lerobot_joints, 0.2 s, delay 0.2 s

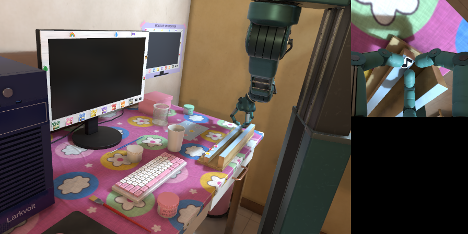R joints 102 48 41 40 -86 92, 35 -545 34, 0 0 -100, -96 28 0, 20, tips 0 -19 137, 16 9 136, -16 9 137. Torso joints 626. Base. Camera 188 798 548, 14 -92 -36, -98 -19 11
{"j1.pos": 102.2, "j2.pos": 47.8, "j3.pos": 40.7, "j4.pos": 40.2, "j5.pos": -86.2, "j6.pos": 92.0, "grip.pos": 14, "thumb_x.pos": 0.0, "thumb_y.pos": -18.7, "thumb_z.pos": 136.6, "index_x.pos": 15.9, "index_y.pos": 9.2, "index_z.pos": 136.2, "middle_x.pos": -16.0, "middle_y.pos": 9.2, "middle_z.pos": 136.5, "t1.pos": 626.0, "forward.pos": 0.0, "left.pos": 0.0, "turn_left.pos": 0.0}

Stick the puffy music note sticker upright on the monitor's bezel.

{"j1.pos": 102.2, "j2.pos": 47.9, "j3.pos": 40.7, "j4.pos": 40.2, "j5.pos": -86.3, "j6.pos": 92.1, "grip.pos": 14, "thumb_x.pos": 0.0, "thumb_y.pos": -19.1, "thumb_z.pos": 136.1, "index_x.pos": 16.1, "index_y.pos": 9.7, "index_z.pos": 137.0, "middle_x.pos": -16.0, "middle_y.pos": 9.7, "middle_z.pos": 136.7, "t1.pos": 626.0, "forward.pos": -0.1, "left.pos": 0.0, "turn_left.pos": 0.0}
